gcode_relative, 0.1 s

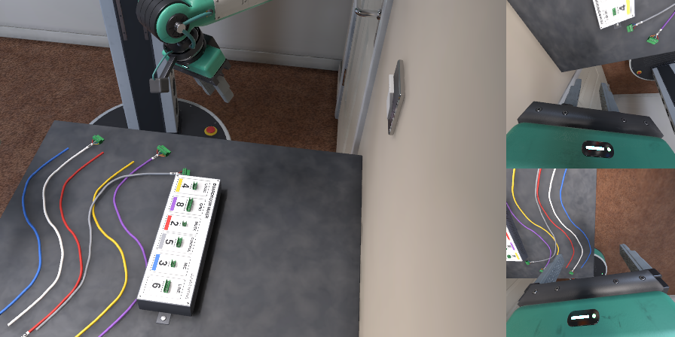R 678 -183 246, 0 0 -100, 0 -100 0, 110. L 565 264 254, -17 37 -91, -66 -73 -17, 36. Camera 1349 291 938, -65 4 -76, 4 100 1

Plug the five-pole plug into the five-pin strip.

T1 G91 G1 X-0.3 Y-3.3 Z-0.1
T2 G91 G1 X-1.5 Y-10.5 Z-9.7 A1.4 B1.6 C-3.5 S36.1
